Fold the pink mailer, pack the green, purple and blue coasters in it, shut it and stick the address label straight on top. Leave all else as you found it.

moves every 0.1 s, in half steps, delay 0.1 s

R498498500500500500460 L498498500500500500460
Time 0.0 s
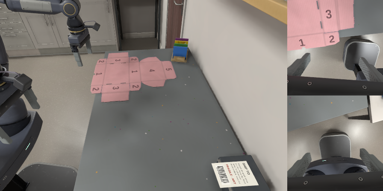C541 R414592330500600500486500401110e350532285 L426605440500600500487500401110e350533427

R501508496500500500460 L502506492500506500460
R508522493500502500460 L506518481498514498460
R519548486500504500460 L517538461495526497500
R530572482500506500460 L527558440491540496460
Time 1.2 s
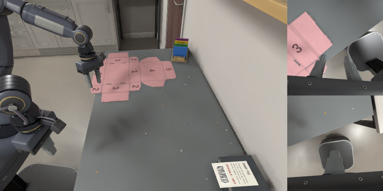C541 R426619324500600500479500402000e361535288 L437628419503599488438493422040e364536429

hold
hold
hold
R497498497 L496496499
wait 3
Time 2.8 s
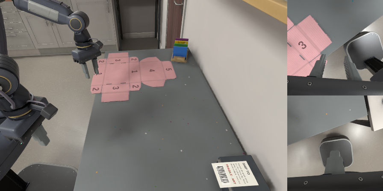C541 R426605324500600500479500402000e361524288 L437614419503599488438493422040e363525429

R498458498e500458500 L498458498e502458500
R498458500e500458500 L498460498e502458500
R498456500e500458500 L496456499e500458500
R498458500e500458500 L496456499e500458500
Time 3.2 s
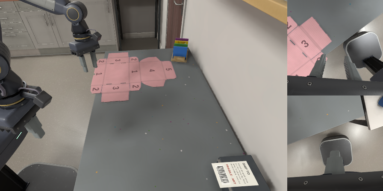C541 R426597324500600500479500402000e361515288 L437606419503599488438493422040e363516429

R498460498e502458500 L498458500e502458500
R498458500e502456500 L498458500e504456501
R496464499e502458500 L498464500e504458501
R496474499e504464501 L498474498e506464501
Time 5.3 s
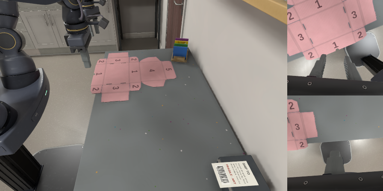C541 R446585391500600500507500400000e395501343 L430594485506599490462493408040e356503479

B517544545
B513534535
B508521522
B504510511
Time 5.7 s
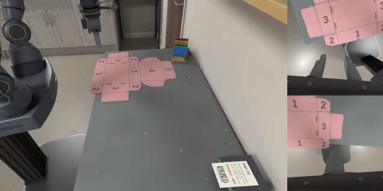C541 R448585431500600499522499402000e404501370 L418594522507599490476492403040e347503500

hold
hold
hold
hold
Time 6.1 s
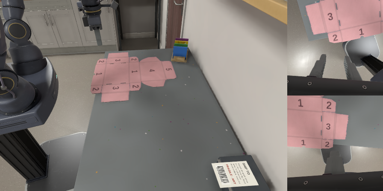C541 R448585435500600500524500403000e405501374 L416594525508599491478493403040e346503502

hold
hold
hold
R507514497 L508510490498508498500
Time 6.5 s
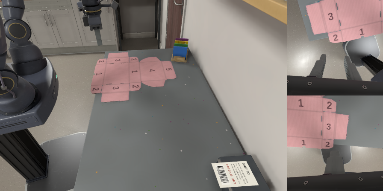C541 R448585435500600500524500403000e405501375 L416594526508599491478493403040e346503503

R515532499500502500500 L521528480499520496500
R531562499500506500500 L542552466497536493500
R541584499500508500500 L559570453494548490500
R550600496500508500500 L568582443492556490500
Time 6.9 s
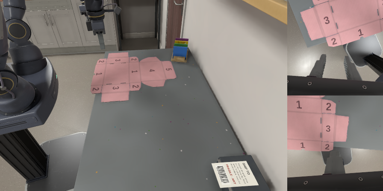C541 R451592435500600499522500402000e409503377 L421600522509599488464492407040e351505505

R554608497502508498500 L570588439492560488500
R556610498502508498500 L573590438493564486500
R556610498500508498500 L572588440493564486500
R554608497500508500500 L572588442492562488500
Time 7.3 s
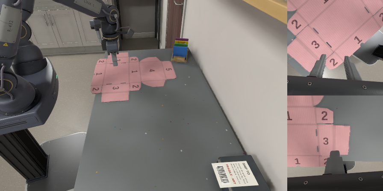C541 R463615435500600500516500401000e421511386 L436619510509597478428492432040e368515514

R554610497500508500500 L572590440492562488500
R552604497502508498500 L568586441493560486500
R546594498502508498500 L561576446492554488500
R533568497 L545556461496540491500
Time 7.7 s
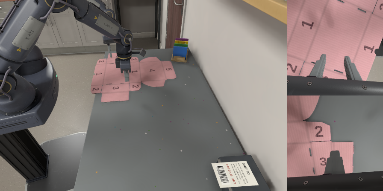C541 R475638435499600500511500401000e434526395 L451638498505595469404496471040e387533520

R521544498500502498500 L530536474497526493500
R509518498500502498500 L511516486499512496500
L501504494
hold
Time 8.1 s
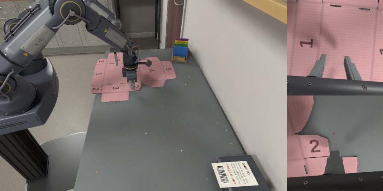C541 R480649435500600500508500400000e439534397 L459647492503594466400500492040e395544521

R498498500
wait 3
R498498500
hold
hold
R500506498 L500510498
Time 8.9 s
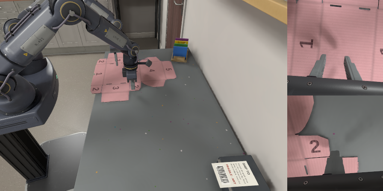C541 R480649435500600500508500400000e439534398 L459647492503594466400500492040e395543521

R502514498 L502522498
R503522497 L502528498
R501524496 L500526498
R500518498 L500520498
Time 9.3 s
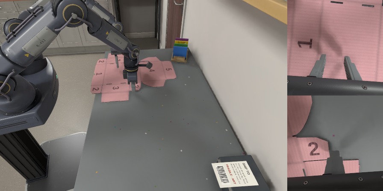C541 R481652435500600500508500400000e440536398 L459652492503594466400500492040e397546521

R500510500 L498514498
L498512500
R498500498 L498508500
L498512500
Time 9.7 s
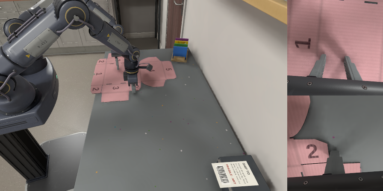C541 R481654435500600500508500400000e441538399 L459654492503594466400500492040e398548521

L498516500
L498520500
L498526500
hold
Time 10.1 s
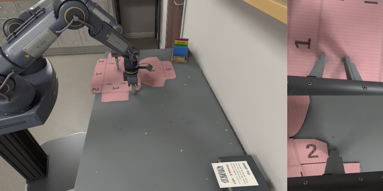C541 R481654435500600500508500400000e441538399 L459654492503594466400500492040e398549521

hold
hold
hold
R498502500 L494526499
R498504500 L492524498
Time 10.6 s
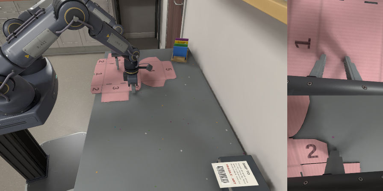C541 R481654435500600500508500400000e441539399 L459654492503594465400500492040e398549521

R499506504
R498506508
R497504514 L492524498
R499500516
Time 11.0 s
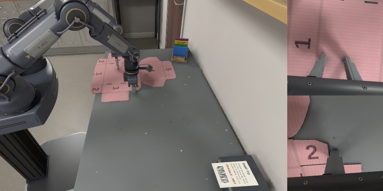C541 R481656436500600500508500400000e441540400 L459654492503594466400500492040e398549521

R499492514
R498484510
R497472512
R499464516
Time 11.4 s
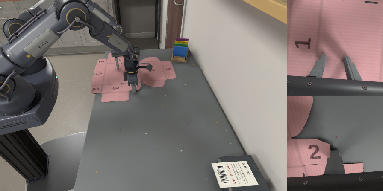C541 R481655437500600499507499400000e441539401 L459654492503594466400500492040e398549521

R497458522
R496454530
R495456542
R495458552
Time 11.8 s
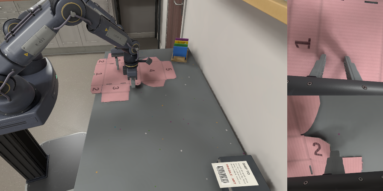C541 R480648439500600499507499400000e438535401 L459654492503594466400500492040e398549521

R494468564
R493480572
R493498578
R493508578
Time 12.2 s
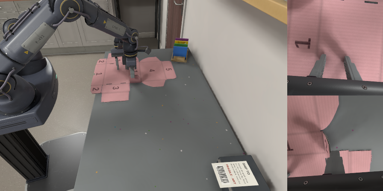C541 R479639451500600500507500400000e436535406 L459654492503594466400500492040e398549521

R494526574
R494544566
R495560542
R498564518
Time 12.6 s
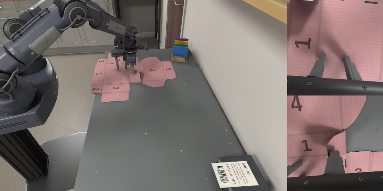C541 R478643465500600500508500400000e435544416 L459654492503594466400500492040e398549521

R499546504
hold
R500486492
R501466484
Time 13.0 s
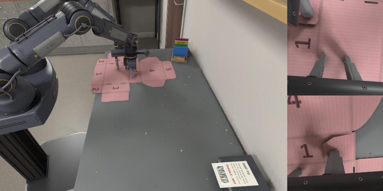C541 R478653469500600500508500400000e436551419 L459654492503594466400500492040e398549521

R503446468
R502438451
R504438433
R501444429
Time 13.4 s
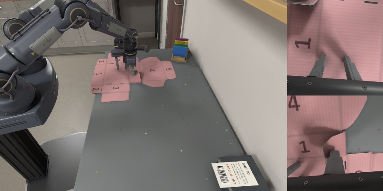C541 R478644463500600500508500400000e435542414 L459654492503594466400500492040e398549521

R485460456
R460478494498500502524
R426492529e472476514
R398502546498502500500
